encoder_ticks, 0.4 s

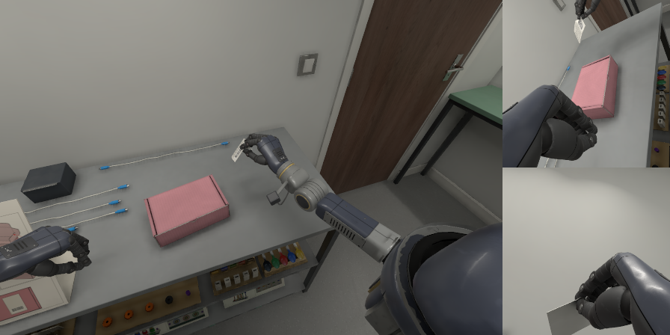R joints 80 44 -98 94 41 15 14, 594 -214 1083, 81 41 -41, 45 -2 89, 0, tips 15 42 123, 21 50 125, 4 51 125, -12 49 120, -28 49 109. L joints 85 75 -90 112 101 -55 -35, 419 222 1051, 10 -14 -98, -57 81 -17, 0, tips 15 -41 124, 21 -51 126, 4 -50 125, -12 -51 121, -28 -53 110. Torso joints 659. Base. Head -23 45. Camera 108 -31 1522, 65 -27 -71, -38 -92 0
2957,2547,931,3115,2515,2222,2209,0,15,42,123,21,50,125,4,51,125,-12,49,120,-28,49,109,3014,2896,1029,3322,3196,1417,1645,0,15,-41,124,21,-51,126,4,-50,125,-12,-51,121,-28,-53,110,659,0,0,2048,1791,2560

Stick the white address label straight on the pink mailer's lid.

2884,2446,968,3164,2798,2202,1947,0,22,55,118,20,38,119,4,47,123,-12,48,120,-28,49,109,3015,2896,1029,3322,3196,1417,1645,0,16,-45,123,20,-48,125,4,-49,124,-12,-51,121,-27,-53,110,659,0,0,2048,1792,2560
